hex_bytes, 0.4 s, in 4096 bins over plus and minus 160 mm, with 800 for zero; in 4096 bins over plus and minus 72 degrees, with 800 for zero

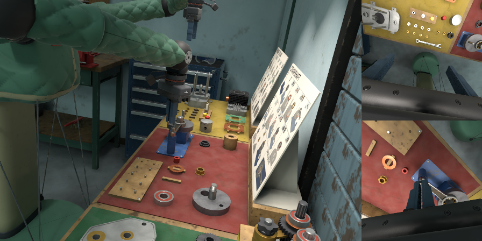R 4 343 936, -1 100 0, -67 0 74, 5. L 60 113 1375, 0 100 0, -20 0 -98, 110. Base. Camera 475, 4 35 94, 99 -11 0

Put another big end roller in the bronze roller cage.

3CEA18764800800800FF58017EF804800800800000800800800
